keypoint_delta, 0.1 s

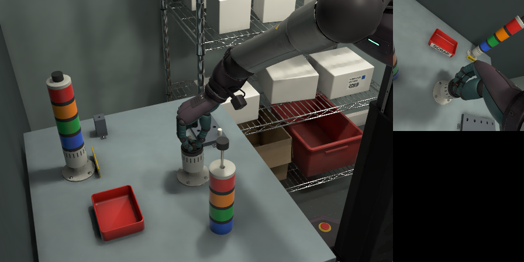R -16 717 894, 1 100 2, -98 2 -17, 0, tips 16 40 124, 24 61 125, 6 50 124, -10 40 61, -21 39 55. Base. Camera 833, -1 60 80, 100 2 0

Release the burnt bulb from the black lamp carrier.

R491508488519496522510500520t501520492i498493498m499495498r500501498l500501498 B500500500
